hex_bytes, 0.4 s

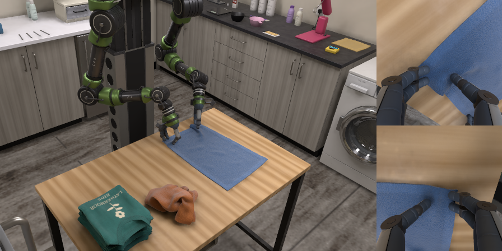R -38 1013 1380, -1 100 1, -75 -2 66, 31, tips 0 -24 144, 12 24 146, -12 24 146. L 99 1007 1521, 1 97 -24, 2 -24 -97, 37, tips 0 29 146, 12 -25 146, -12 -25 146. Base. Camera 1851, 3 56 83, 100 -5 0

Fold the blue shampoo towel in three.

835801809800800800CA88007EF80A80080C80680080C80E8857937FA8438087FCADB8008008008007F88118007EC808800800800
